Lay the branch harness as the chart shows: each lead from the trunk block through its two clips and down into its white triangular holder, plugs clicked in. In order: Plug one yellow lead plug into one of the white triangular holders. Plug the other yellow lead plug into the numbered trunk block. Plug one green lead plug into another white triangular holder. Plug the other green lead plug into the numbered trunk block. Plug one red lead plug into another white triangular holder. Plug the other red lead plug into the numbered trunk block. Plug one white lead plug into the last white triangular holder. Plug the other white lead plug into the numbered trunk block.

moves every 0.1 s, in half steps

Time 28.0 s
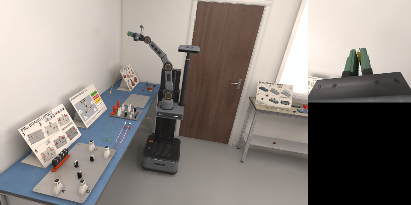C524 R443550782403474499498500600010e548626783

hold
hold
hold
hold
hold
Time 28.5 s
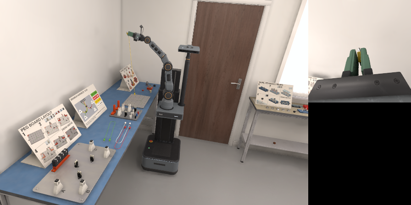C524 R443550782403474499498500600010e548626783

hold
hold
R500492500e500492500
R500478500e500480500
R500472500e500470500
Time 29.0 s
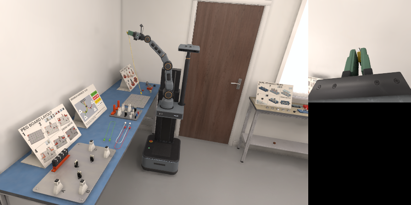C524 R443548782403474499498500600010e547624783

R500478500e502476500
hold
hold
hold
hold
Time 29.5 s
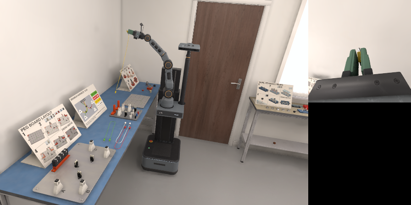C524 R443545782403474499498500600010e548621783

hold
hold
hold
hold
hold
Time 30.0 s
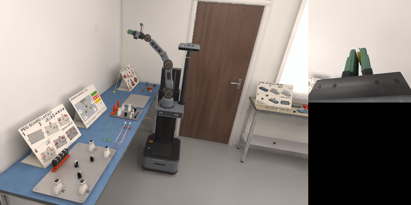C524 R443545782403474499498500600010e548621783

hold
B502500500
B508500500
B516500500
B523500500
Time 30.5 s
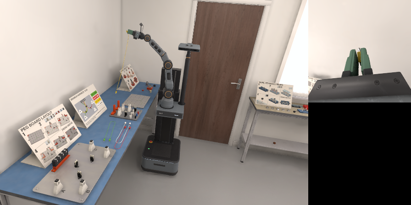C524 R442545778403474498498500600010e547621780

R499500496 B531500499
B538500499
B545500499
B551500500
B557500500
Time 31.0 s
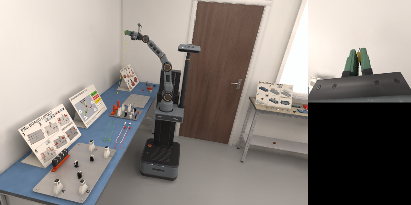C524 R439545758403474499498500600010e544621759

B562500500
B566500499
B569500499
B571500499
B573500499
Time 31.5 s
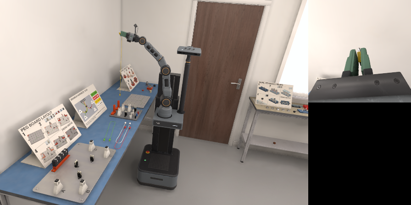C524 R433545720403474499499500600010e538621725

B574500499
B573500499
B572500500
B570500500
B567500499
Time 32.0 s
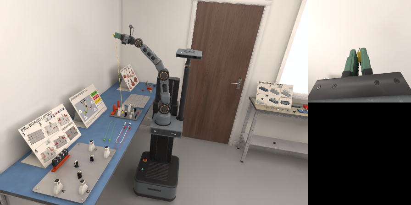C524 R427545682403474499499500600010e532621687

B563500499
B558500499
B553500500
B548500500
B541500500
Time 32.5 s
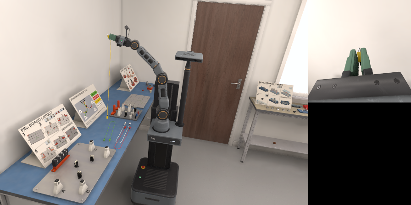C524 R422545654403474499499500600010e527621657

B534500500
B527500500
B519500500
B511500500
hold
